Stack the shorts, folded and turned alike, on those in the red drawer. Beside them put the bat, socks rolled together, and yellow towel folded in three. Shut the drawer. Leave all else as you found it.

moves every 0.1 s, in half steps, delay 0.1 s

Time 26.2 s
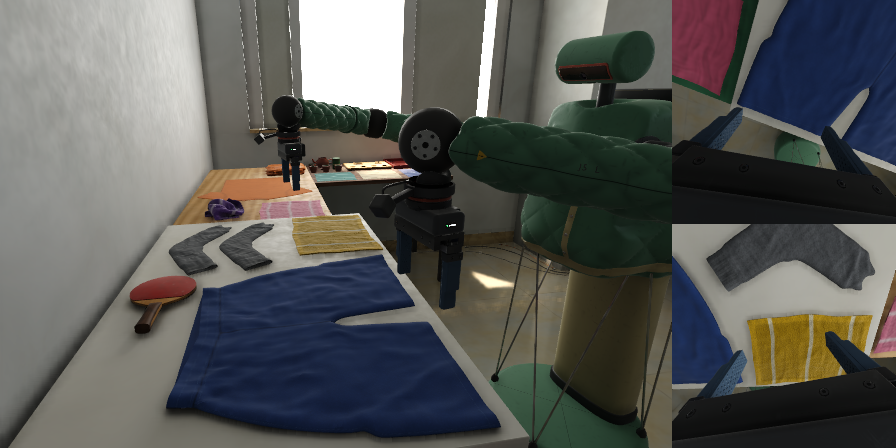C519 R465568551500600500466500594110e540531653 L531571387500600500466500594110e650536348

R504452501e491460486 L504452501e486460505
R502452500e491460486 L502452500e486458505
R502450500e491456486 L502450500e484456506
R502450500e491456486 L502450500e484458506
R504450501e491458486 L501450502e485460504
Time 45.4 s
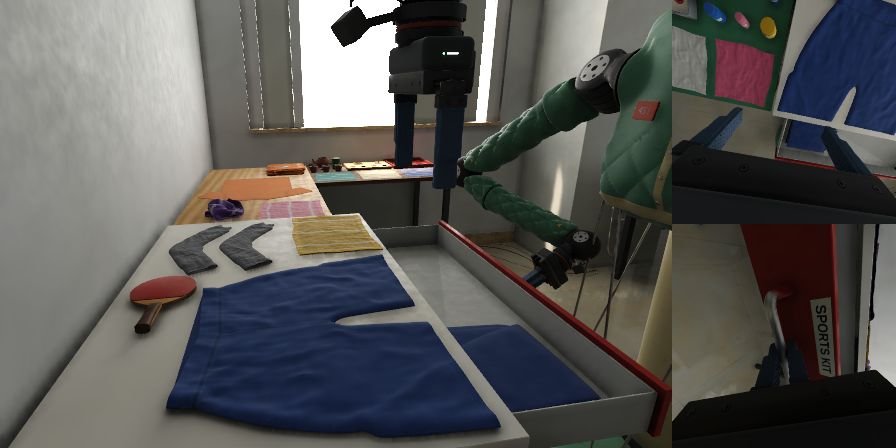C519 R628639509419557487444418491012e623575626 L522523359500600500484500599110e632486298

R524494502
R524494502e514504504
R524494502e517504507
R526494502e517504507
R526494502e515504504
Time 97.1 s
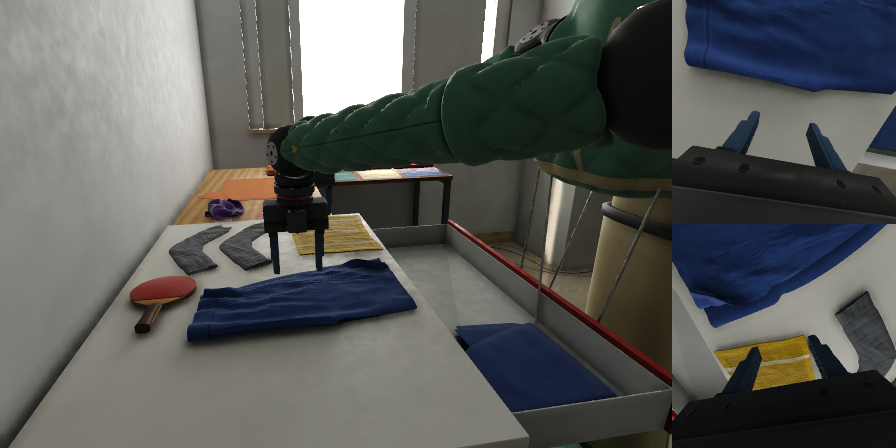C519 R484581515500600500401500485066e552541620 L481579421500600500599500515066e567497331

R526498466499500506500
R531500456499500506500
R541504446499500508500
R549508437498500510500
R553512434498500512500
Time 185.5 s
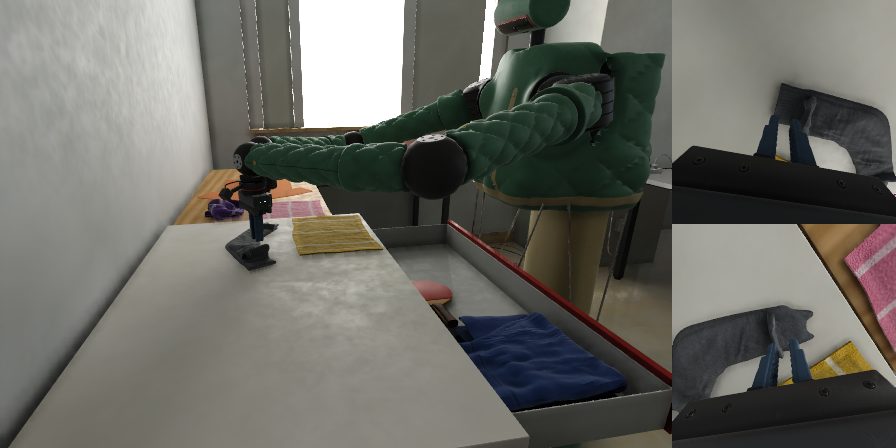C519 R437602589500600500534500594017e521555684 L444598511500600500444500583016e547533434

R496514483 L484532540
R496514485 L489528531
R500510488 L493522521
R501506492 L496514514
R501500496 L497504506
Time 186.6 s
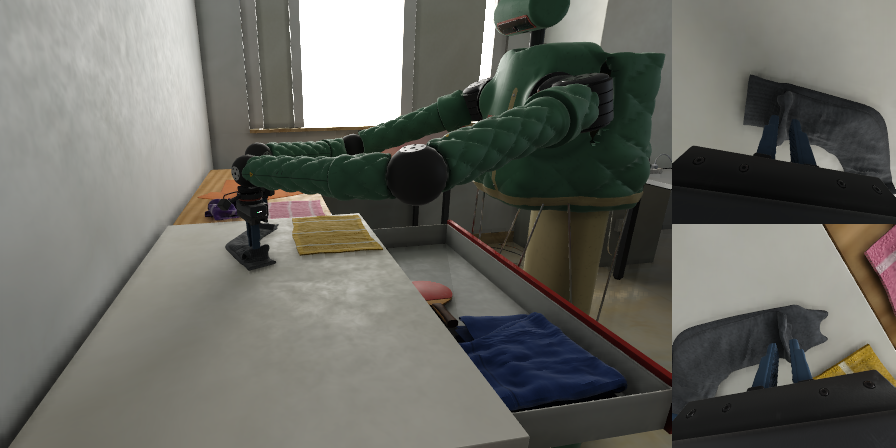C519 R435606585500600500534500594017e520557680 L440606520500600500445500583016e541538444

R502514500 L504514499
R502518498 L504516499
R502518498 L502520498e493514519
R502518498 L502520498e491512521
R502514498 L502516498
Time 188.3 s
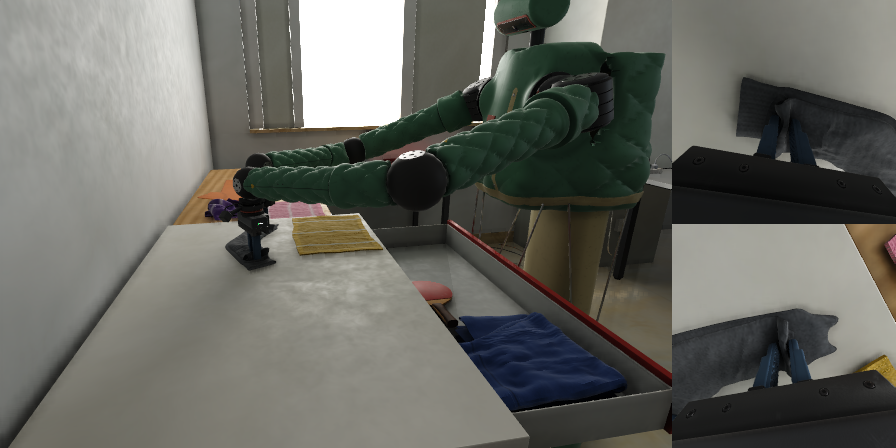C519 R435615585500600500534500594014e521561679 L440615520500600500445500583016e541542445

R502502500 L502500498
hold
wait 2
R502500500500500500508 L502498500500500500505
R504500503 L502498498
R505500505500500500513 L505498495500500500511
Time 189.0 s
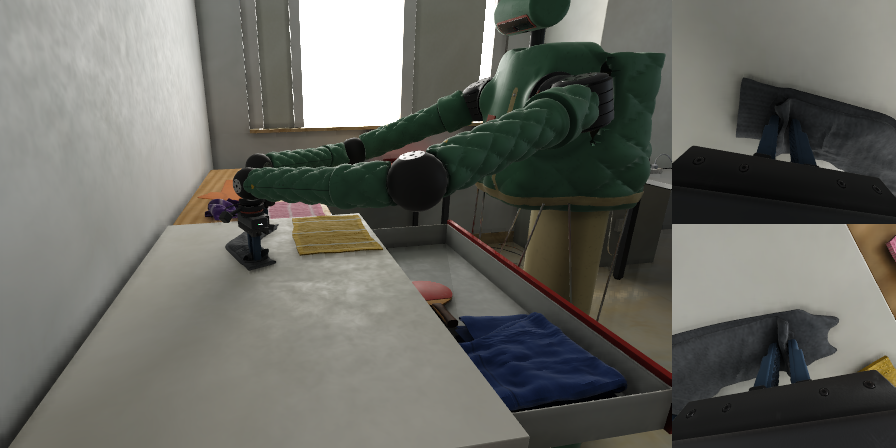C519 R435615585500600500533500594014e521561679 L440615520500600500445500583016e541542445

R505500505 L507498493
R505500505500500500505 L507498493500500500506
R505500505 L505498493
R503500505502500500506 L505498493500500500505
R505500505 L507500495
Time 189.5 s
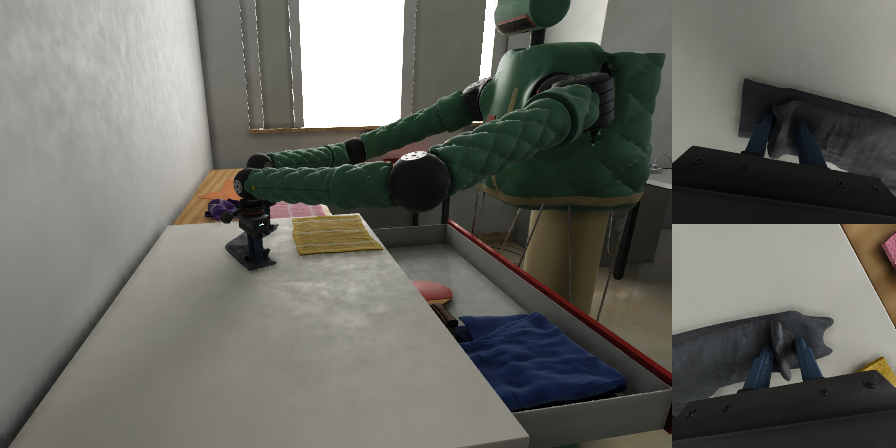C519 R435615587500600499533501594032e522561680 L441615519500600500445500583033e542542444

R505500505500500500505 L507500495500500500506
R505500507 L505498493
R505500505500500500506 L505500493500500500506
R505500505 L507500493
R503500505502500500505 L507498495500500500506
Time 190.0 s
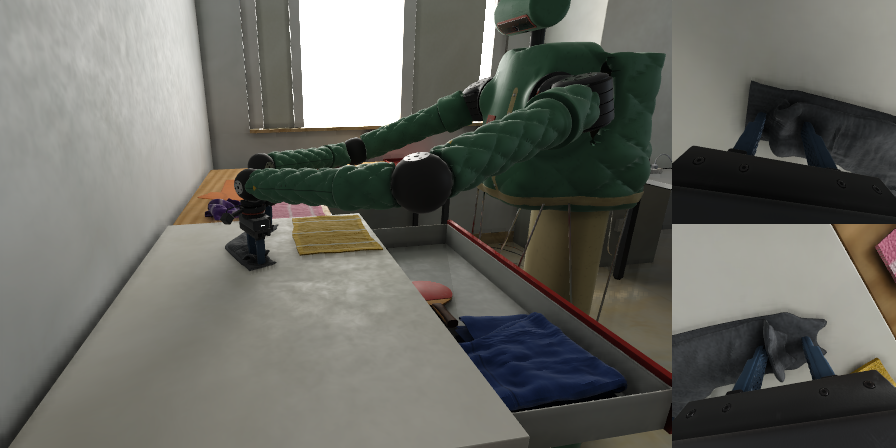C519 R436615588500600499534501594049e523562682 L442615517500600500445500583050e543542442

R503500507 L505500495
R505500507 L505500495
hold
hold
hold
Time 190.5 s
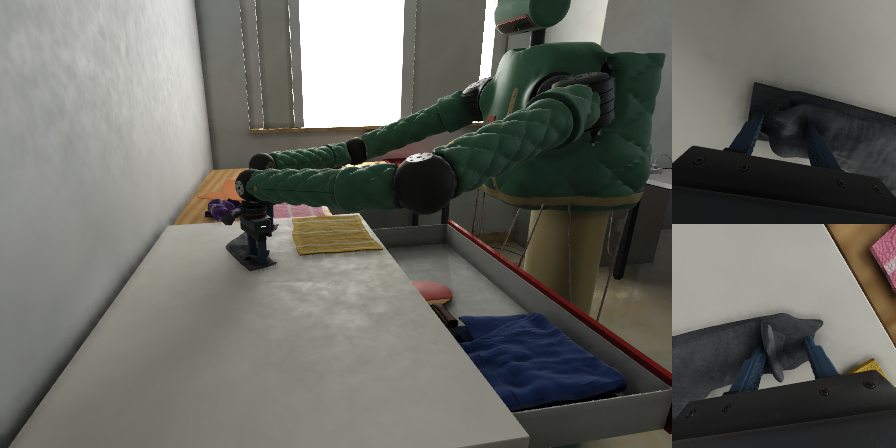C519 R437615589499600500533501594054e523562683 L442615516500600500445500583056e544542441

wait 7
L504488499
L505472497
L505454493
L508442487500502500500
L518436472500508500500
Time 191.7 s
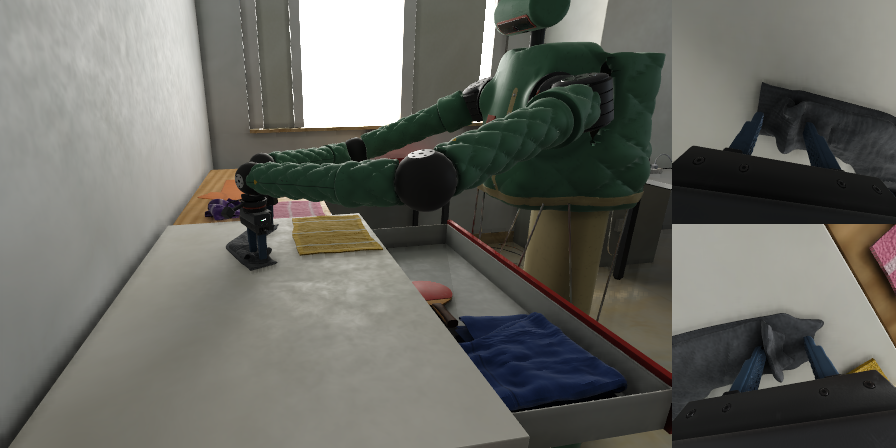C519 R436615589499600500533501594054e523562683 L443609515500600500445500583056e544540440

L527434455500514500500e515472468
L533440440500520500500e524470457
L536450432500526500500
R502500500 L541462429500530500500
L541468425500532500500
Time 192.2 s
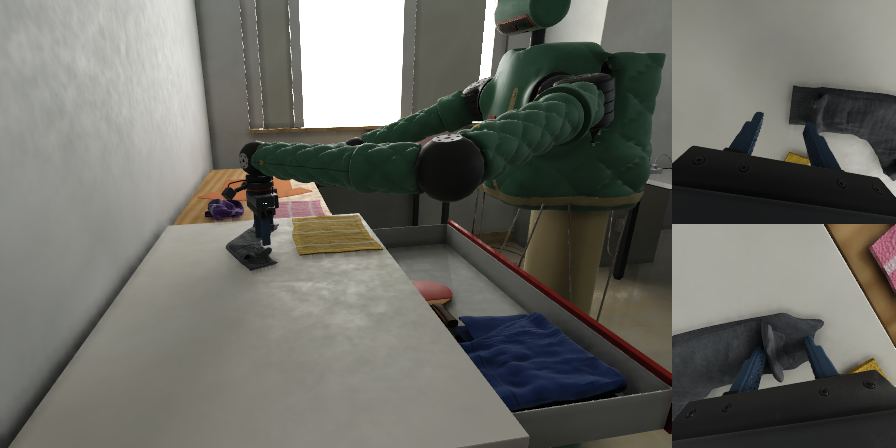C519 R437615589499600500534501594054e523562683 L451594501499600500460500592056e552532427

L541474425500532498500
L541478425500532498500e539486457
L541482425500534500500
L541486425500534500500
L541490427498532500500
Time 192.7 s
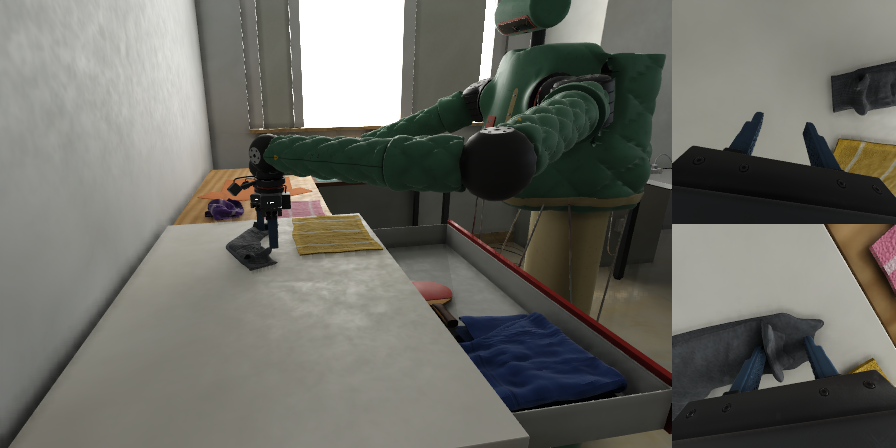C519 R437615589499600500534500594054e523562683 L461589481499600500490500600056e566528411

L539492429498532500500
L535492436500528498500
L530494448500524498500e525494481
L524496461500518500500
L516496474500512500500
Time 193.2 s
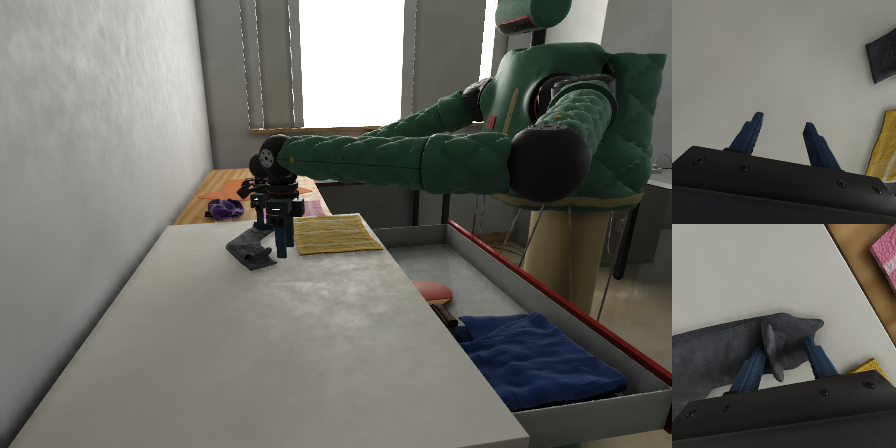C519 R437615589499600500534500594054e523562683 L470588464500600500516500599056e579526401

L510498487498506500500
hold
L502496502500500500500
hold
hold
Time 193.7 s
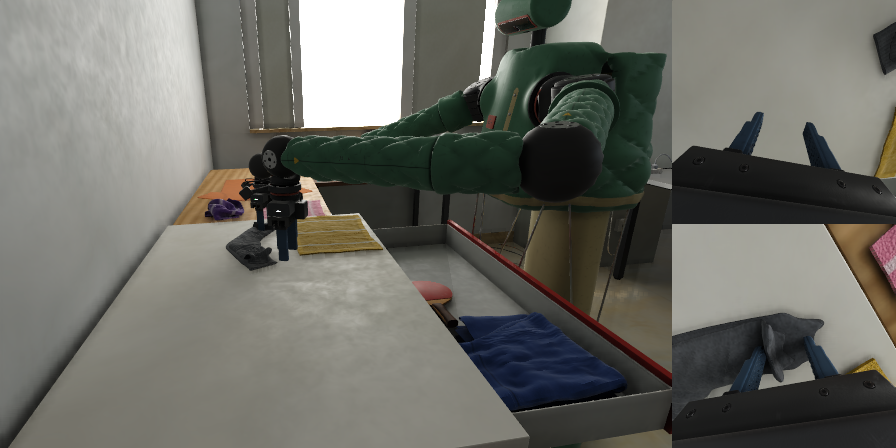C519 R436615589499600500533500594054e523562683 L472588461500600500520500598056e582525398

hold
R502502502
hold
R502504500500500500493
R500504498
R501502496500500498487
R501502496
R501502496500500500493
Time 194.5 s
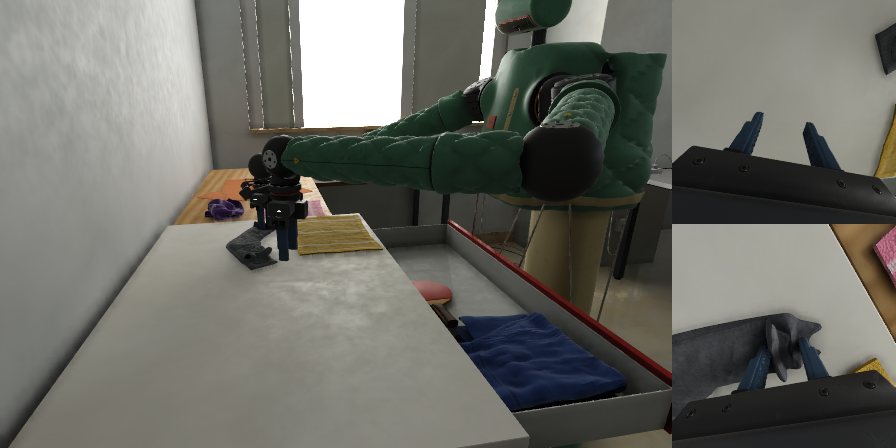C519 R436615589500600500534500594041e523562682 L472588461500600500520500598056e582525398

R501502496
R501502496502500500493
R499504494
R499502494500500500494
R501502494
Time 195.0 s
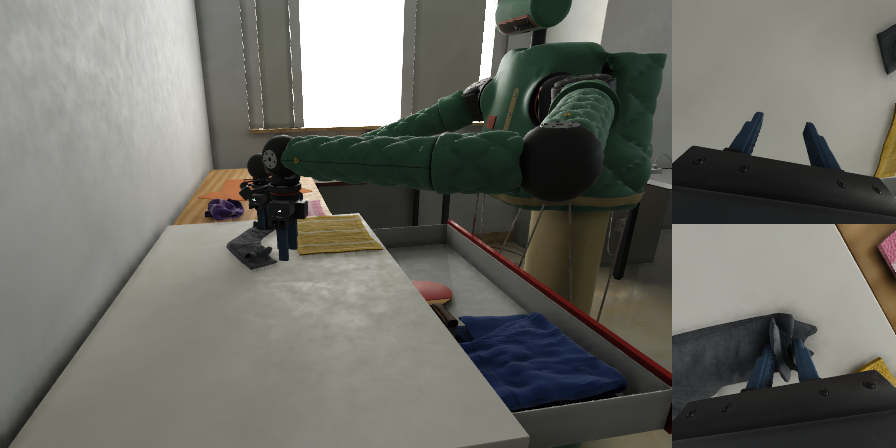C519 R436615587499600500534500594021e522562681 L472588461500600500520500598056e582525398

R501504494500500500493
R501502494
R501502494500500500494
R501504494
R501504494
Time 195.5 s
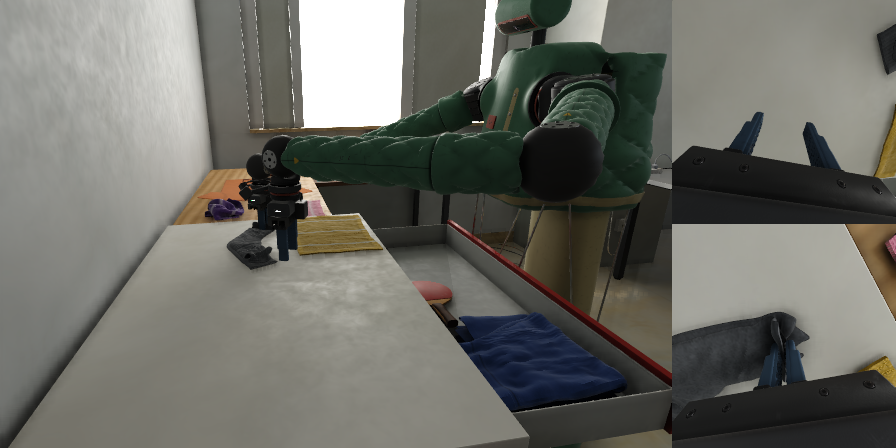C519 R435615585499600499534501594007e522562679 L472588461500600500520500598056e582525398

R499504494
R499502496
R500504498
hold
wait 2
R502498498506498499500
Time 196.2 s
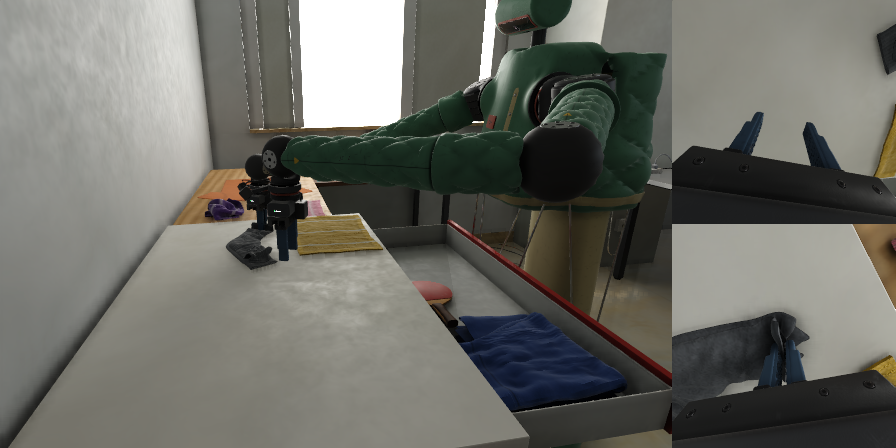C519 R434615584499600500534501594007e521562678 L472588461500600500520500598056e582525398

R502490498511498495500
R501482496515498494500
R501474494519498495500
R501472494521500495500
R501476492521500493500
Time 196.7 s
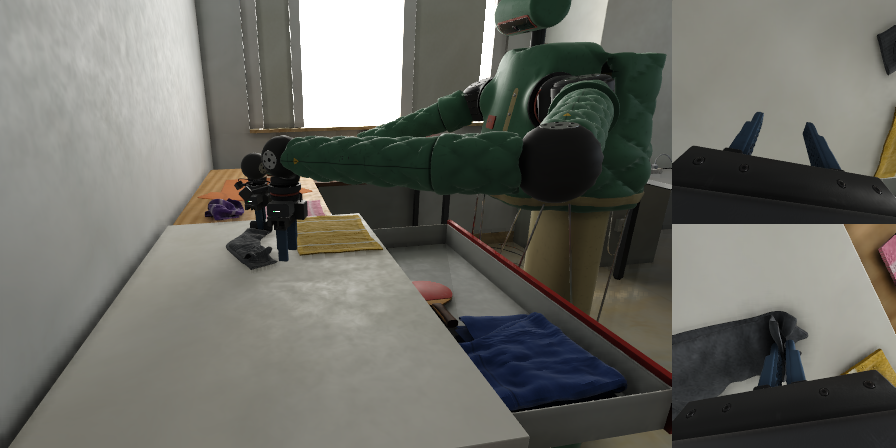C519 R434613583503599510532489594007e518559672 L471588461500600500520500598056e582525398

R499480494523498493500
R499486494523498493500
R497488492521498495500e473464437
R499490490521498493500e471452435
R497486492521500493500e471446433
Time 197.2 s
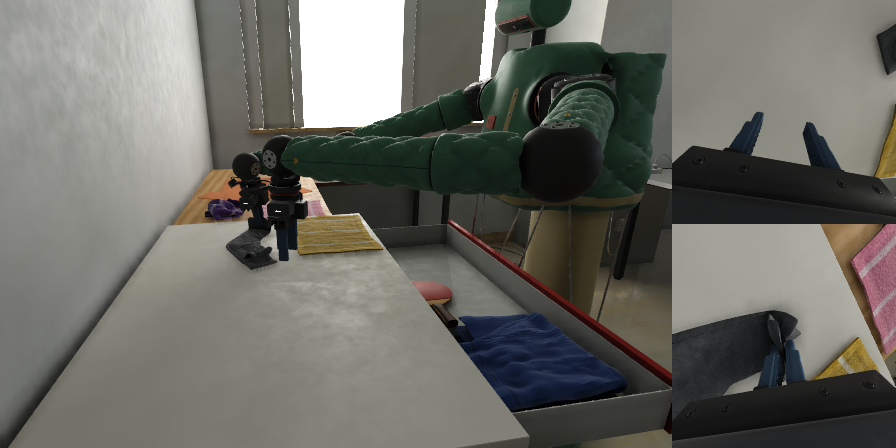C519 R434609580509595530530469590007e512552661 L471588461500600500520500598056e582525398

R499488490521500495500e474454430
R497490490521498495500e478458426
R498490488521498493500e481460419
R498492488523500493500e483462409
R498494488521500495500e487466411
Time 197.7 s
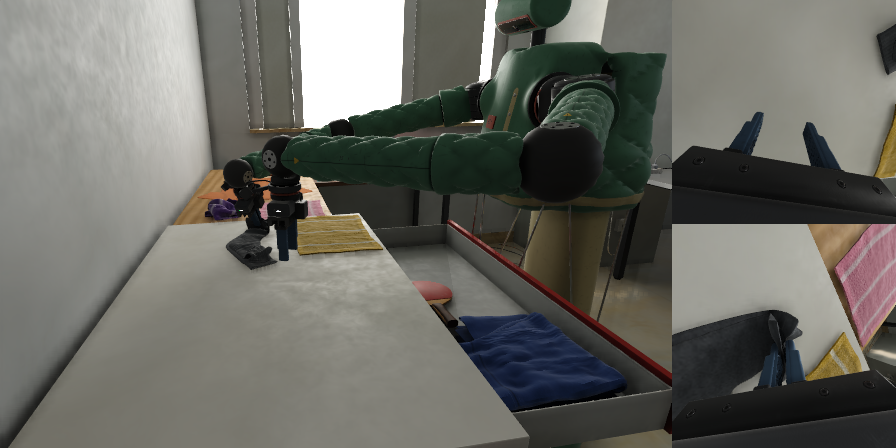C519 R432607577514586548526450582007e506538647 L472588461500600500520500598056e582525398

R498496488521498495500e491474408
R496500487521498493500e498484401
R498508486521498493500e500492391
R496510485521498495500e504500387
R496512483521498495500e511510382
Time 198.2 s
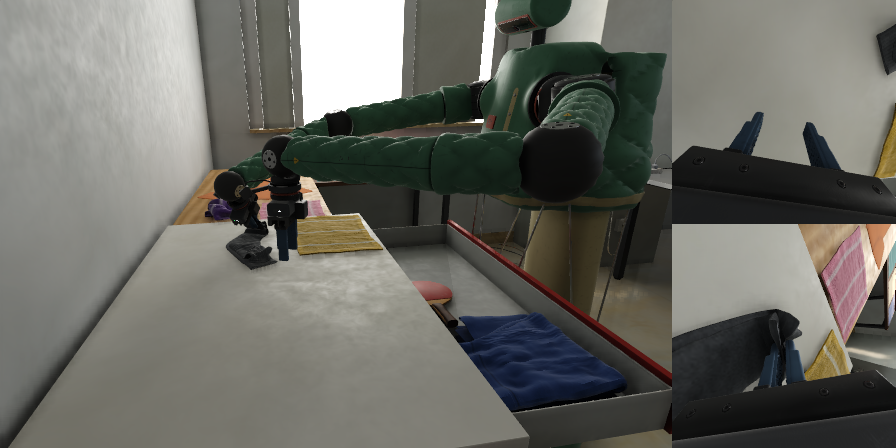C519 R431608573518574565522433571007e504529629 L472588461500600500520500598056e582525398

R498512486519498495500e515520385
R500510488517498496500e519530398
R501506494510498497500e518536420
R502504498506500499500
hold
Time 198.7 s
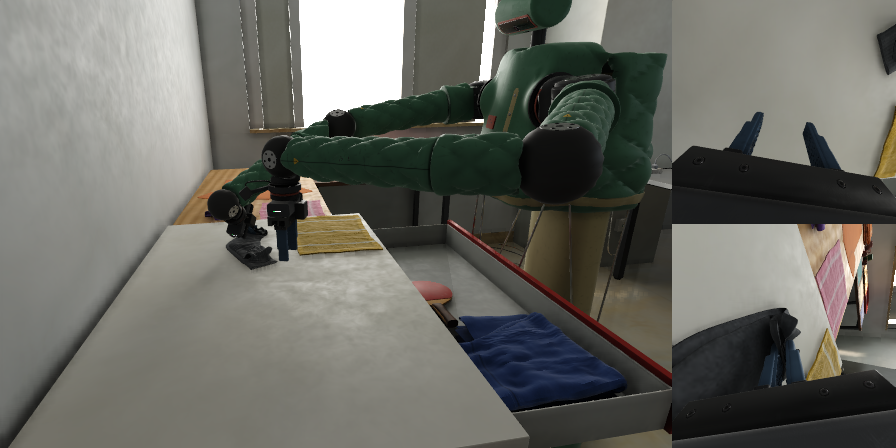C519 R430611569520562576518421559007e505530610 L471588461500600500520500598056e582525398

hold
hold
R504498503500500500513
R504500503
hold
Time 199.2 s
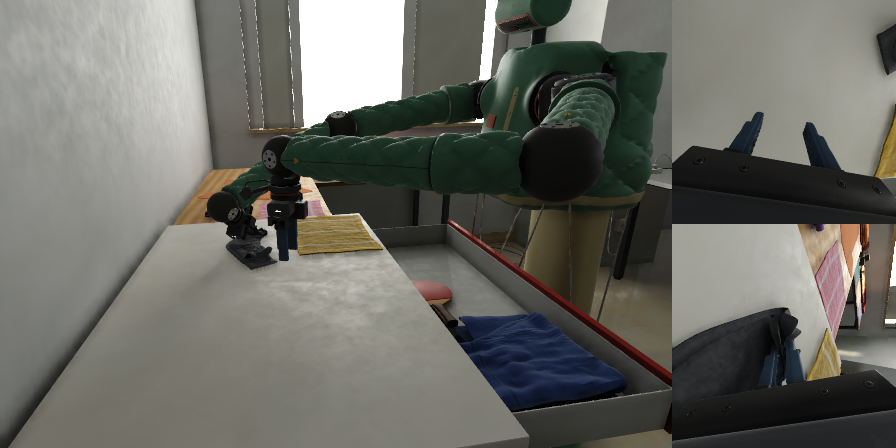C519 R430612569521561577518421558007e506530609 L472588461500600500520500598056e582525398

hold
R504500503
R504500503
hold
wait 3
R501498492
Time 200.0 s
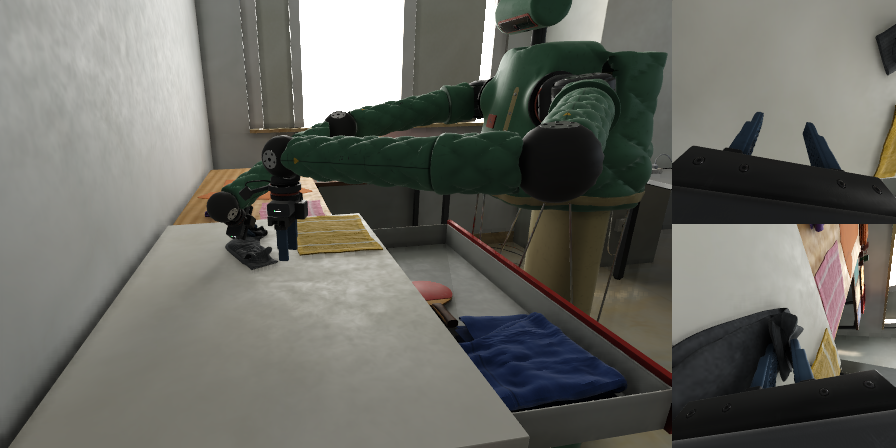C519 R430611569521561577518420558020e506531608 L472588461500600500520500598056e582525398

R499492482
R496482469498498500500
R493472467494500501500
R493456467483500506500
R494446475473500508500
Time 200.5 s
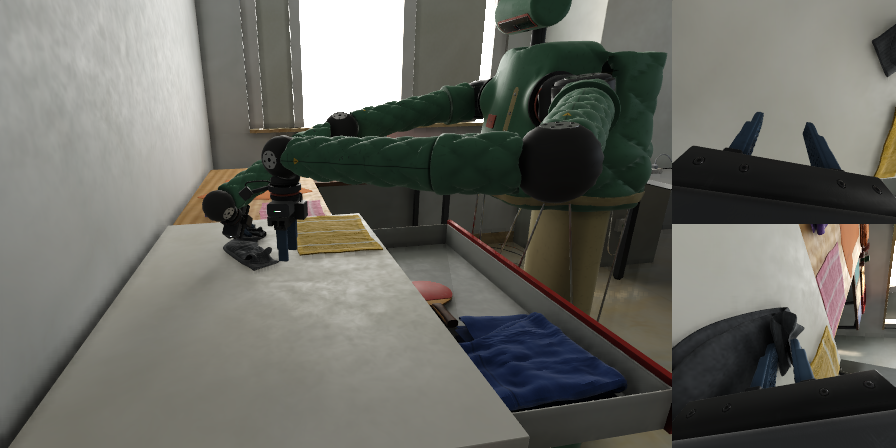C519 R428609563520562576518421559020e507531602 L471588461500600500520500598056e582525398

R495444489468500510500e489462533
R498448498466502511500
R503452521468502510500
R508452542469504508500
R514458559471504506500
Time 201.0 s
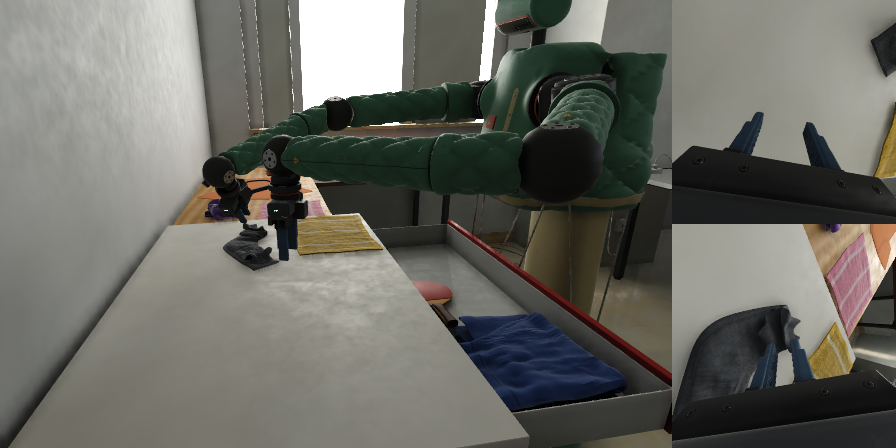C519 R426595560514581556524442578020e503517621 L472588461500600500520500598056e582525398

R515464567475504506500e502484601
R514470573477504505500
R515472575479504503500
R515478575481502503500
R515478575483502504500
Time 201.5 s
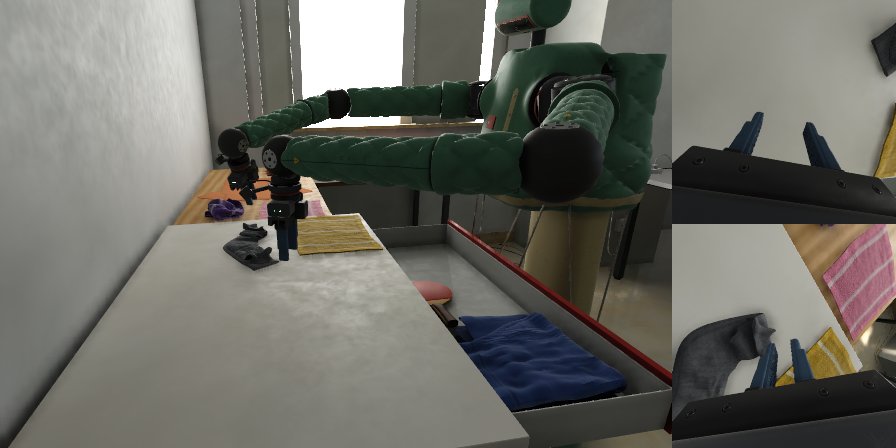C519 R430587577511593536530462588020e504511654 L472588461500600500520500598056e582525398

R517484575483502504500e519502580
R519486578483502504500
R519490580483502504500
R521494578483502504500
R521496576485500504500e532510573
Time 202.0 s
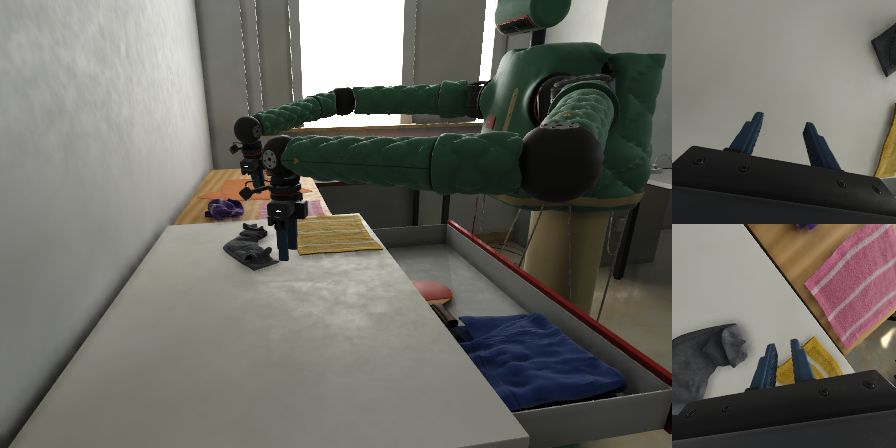C519 R434583597507597521532477592020e512510681 L472588461500600500520500598056e582525398

R521496576485500504500
R523498576485500504500
R525498576487500504500
R527498577489500505500
R528498575490500503500e540510558
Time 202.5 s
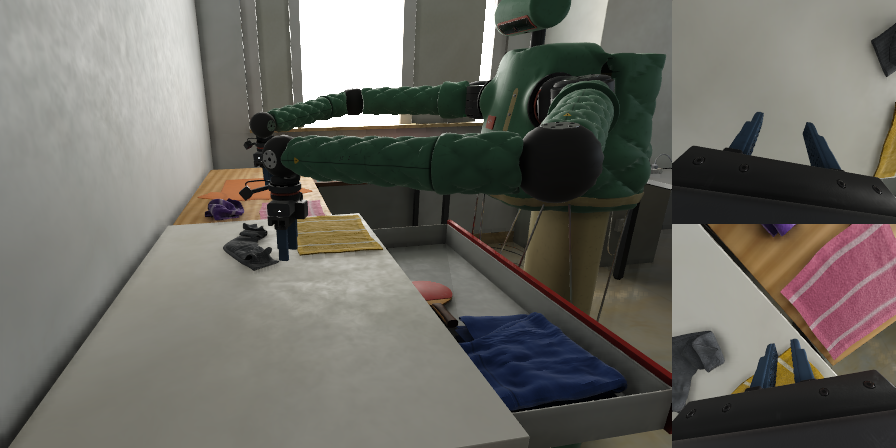C519 R439583616503600509533491594020e524512705 L472588461500600500520500598056e582525398

R523498562492500503500e534504545
R521498553493500503500
R517498539496500501500
R512498528
R508496515498500500500
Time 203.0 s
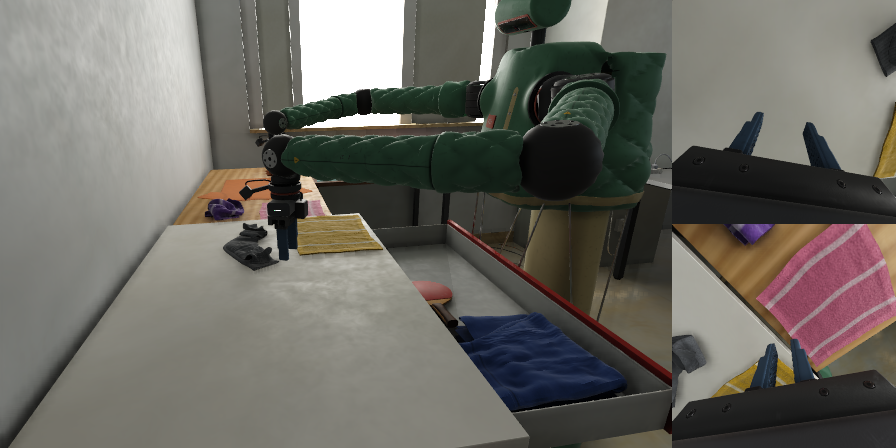C519 R445583632500600501533499594020e535513720 L472588461500600500520500598056e582525398

hold
hold
hold
L498498512500502500500
L494498527500502500497
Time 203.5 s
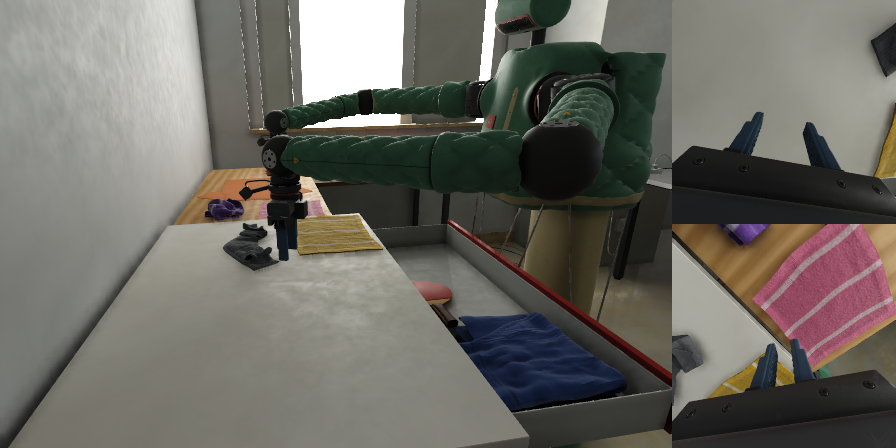C519 R446583634500600500533500594020e537513722 L471588461500600500520500598056e582525398

L488498545500502500500
L484496556500504500496
L478498572500506500500
L474498583500506500497e434508553
L473498591e431508559
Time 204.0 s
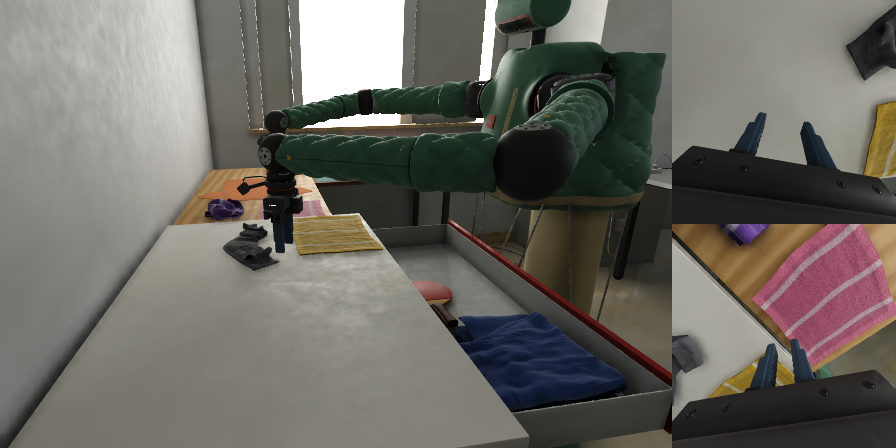C519 R445583634501600500533499594020e537513722 L467588473500600500523500597049e574527404

L472498593500504502497e430510563
L471500591500506502500e432512565
R502496498 L471500589500506500497e434510567
L471500587500504500500
L471500589500504500496
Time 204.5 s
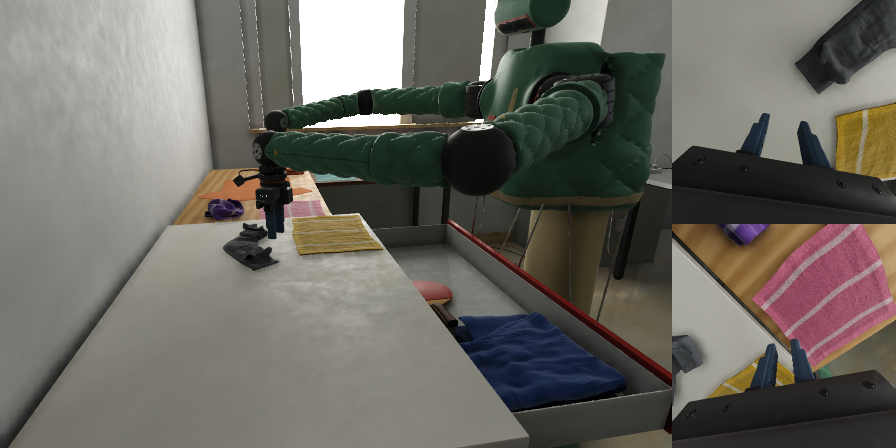C519 R445583634501600500533500594020e537513722 L459589497500600499527500596040e559528418

L471502589
L471502587502502502497e442510577
L471502587
L472500585
L471504587500502500500
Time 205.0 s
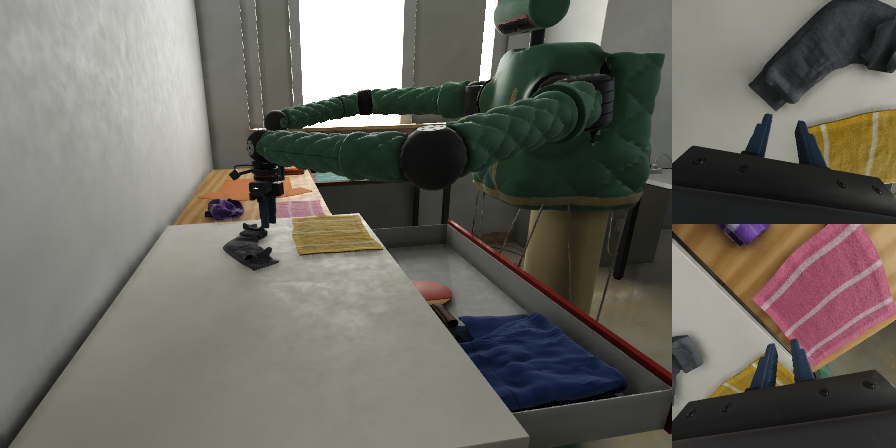C519 R445583634501600500533500594020e537513722 L451590521500600500530500596033e545529435

L469506587e448512594
L469510588e454510592
L472514583e456512595
L472518583e459520599
L472522583e463522602
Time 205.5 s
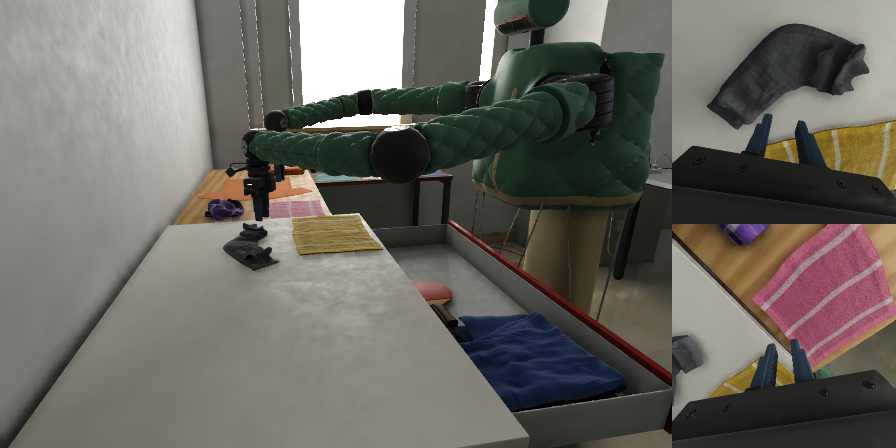C519 R445583634501600500533500594020e537513722 L442593544501600500530500595033e533531456

L472526581e467520602
L470526579e471518605
L474524571
L480520558
L486514540
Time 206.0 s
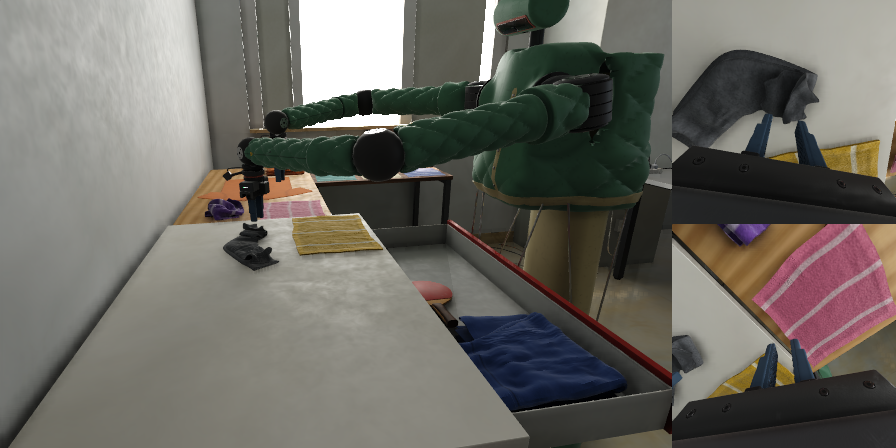C519 R445583634501600500533500594020e537513722 L434600566501600500530500595033e526534479

L492508527
L496502514
L501498504
hold
hold
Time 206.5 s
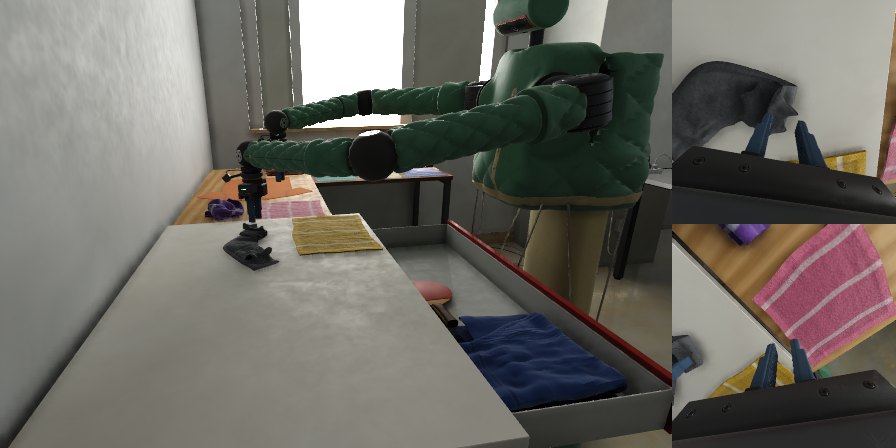C519 R445583634500600500533500594020e536513722 L431603573500600500531500595033e524536487

hold
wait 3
L503496496
hold
hold
hold
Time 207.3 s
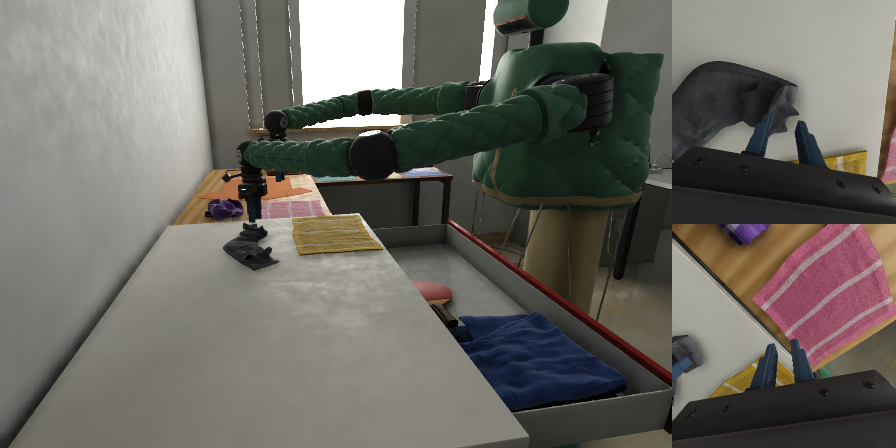C519 R445583634500600500533500594020e537513722 L431603573500600500530500595033e524536486

L500514498500506500500
L498532498500512500500
L496542497500516500500
L496536497500516500500
L498522498500510502497e497512532
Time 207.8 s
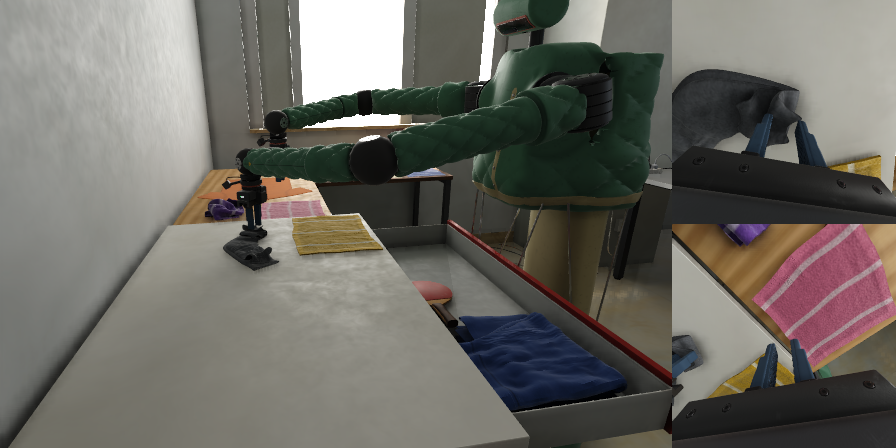C519 R445583634501600500533500594020e536513722 L430610573500600500539500592033e525539488

L502506500500504502496
hold
L504496499500500500503
L502496498
hold
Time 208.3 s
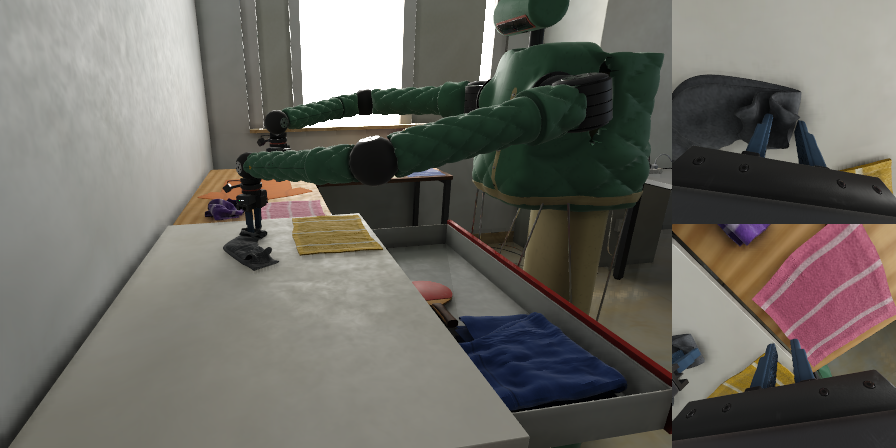C519 R445583634500600500533500594020e536513722 L430612572500600499541501591032e525539489

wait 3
L502498498
L502500498
L504502499
L504502499
L502502498
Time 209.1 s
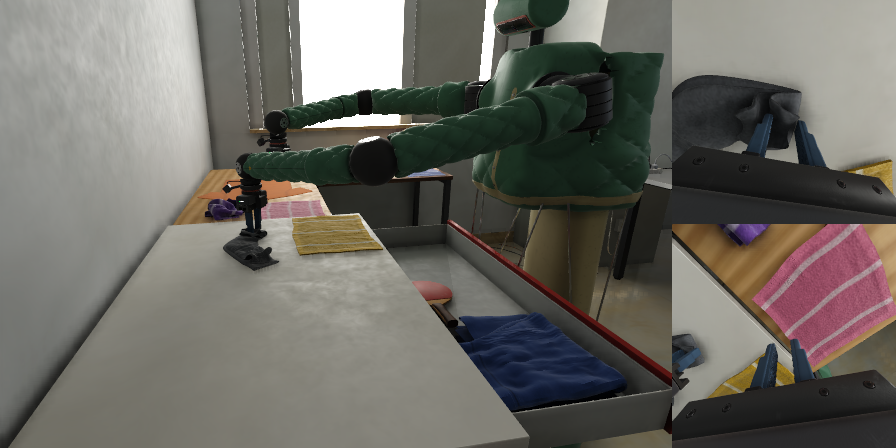C519 R445583634500600500533500594020e536513722 L430613573500600499541501591032e525540489

L502502498
L502502498
hold
hold
L502500498
hold
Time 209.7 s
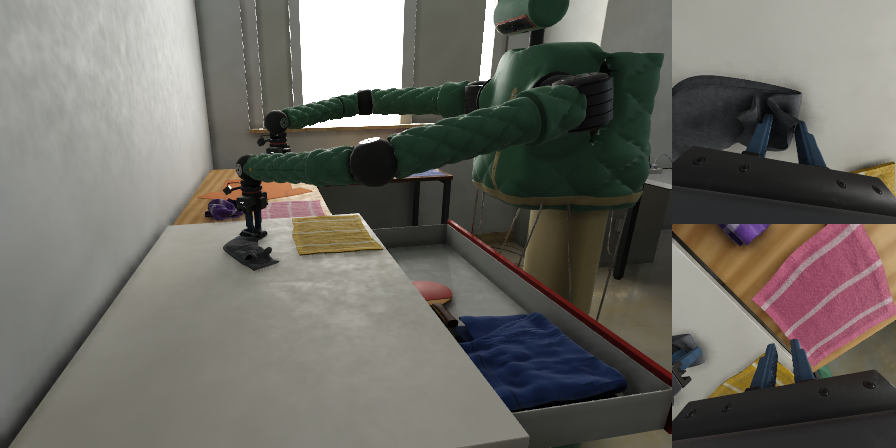C519 R445583634500600500533500594020e536513722 L430614573500600499541501591032e525540489

hold
L502500498
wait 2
L502500498502500500494
L503500496
L501500494500500500490
L501500494
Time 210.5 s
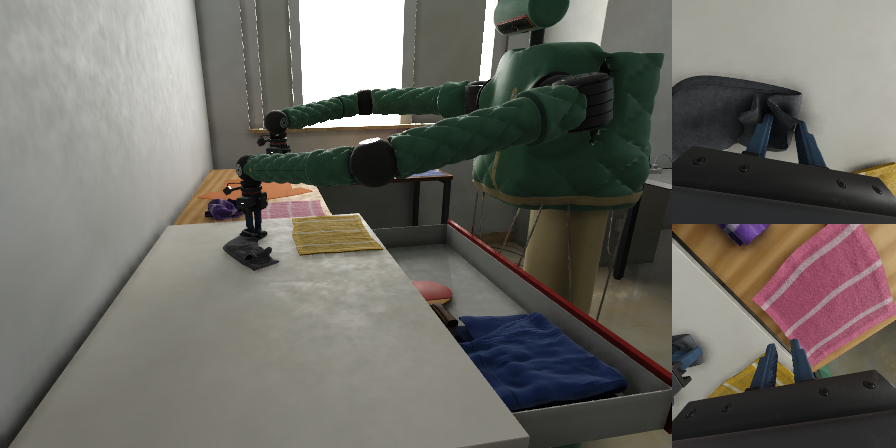C519 R445583634500600500533500594020e536513722 L430614572500600500541500591027e525541489

L501502496500500500493
L501502494
L501500494500500500494
L499500492
L501502494502500500497
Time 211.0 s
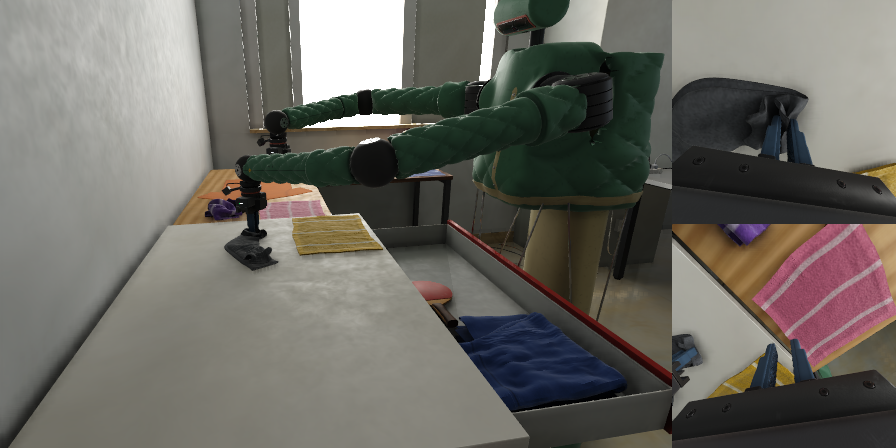C519 R445583634500600500533500594020e536513722 L429614571500600499542501591010e525540489

L501502492
L501502492
L499500492
hold
L501502494
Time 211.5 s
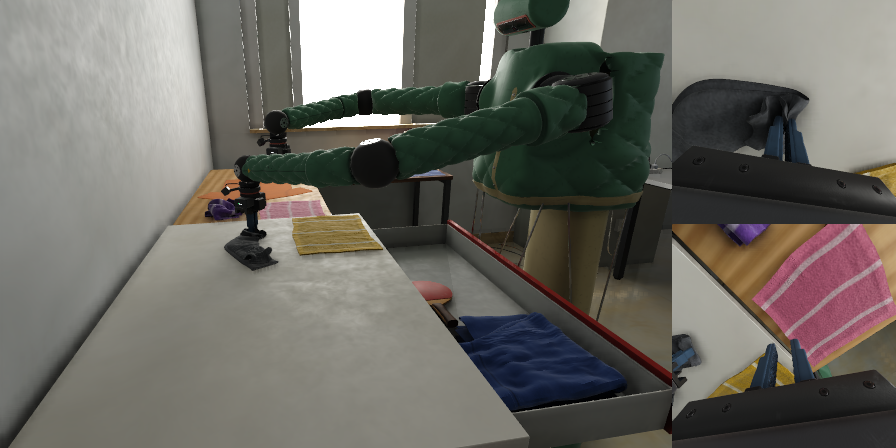C519 R445583634500600500533500594020e536513722 L429614570500600500542500591005e525541488

hold
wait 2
L503496494502496498500
L501490494509494495500
L501482492515490494500
L501476492519488493495
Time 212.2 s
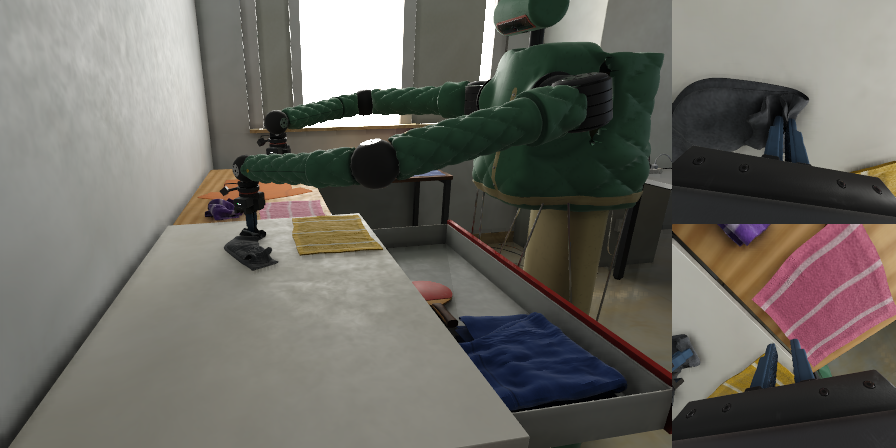C519 R445583634501600500533500594020e536513722 L428613570501600503540497592005e525541487

L501476490522488491500
L501478490522488491500
L501482490521490493500
L499484490523490493500
L500486488523492493500
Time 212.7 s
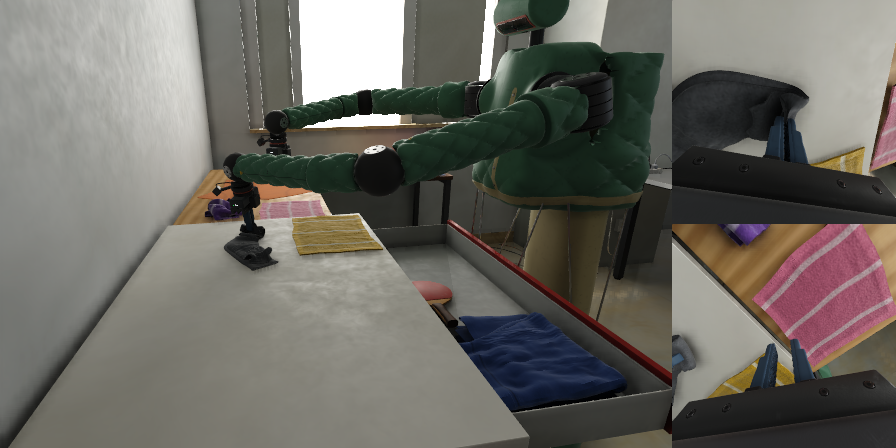C519 R445583634500600500533500594020e537513722 L428609568507597522529477593003e528545481

L500488488525492494500
L498488486525492494500
L498488484525492494500
L500490484525494494500
L500492484525494496500e505522505
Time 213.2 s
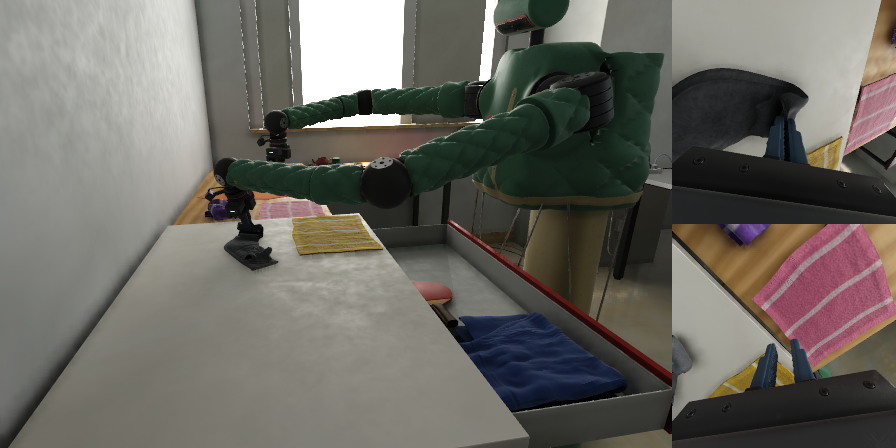C519 R445583634500600500533500594020e537513722 L427606564511590543520456587003e531551476

L498492484525492496500
L497494481525490496500
L499500482525490496500
L499504480525492497500
L499508480525492497500
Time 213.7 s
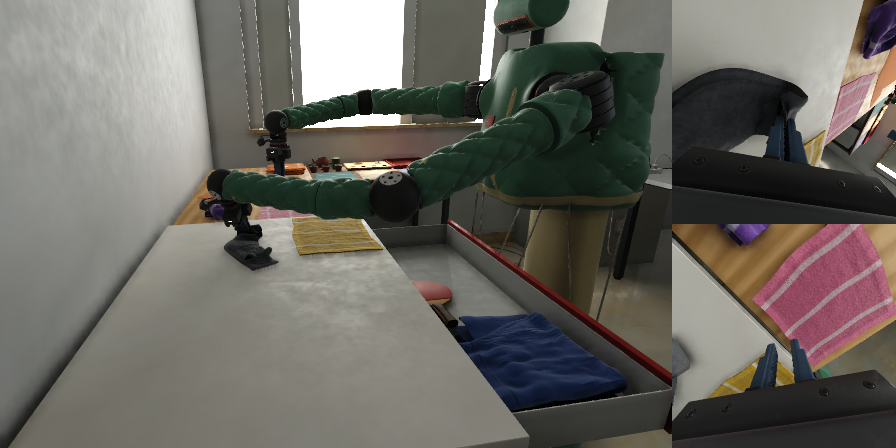C519 R445583634500600500533500594020e537513722 L426605560511577562512437577003e535558470

L499510482525492497500
L498512484525492497500
L498512484523492497500
L498510484516494498500
L502508488512496500500
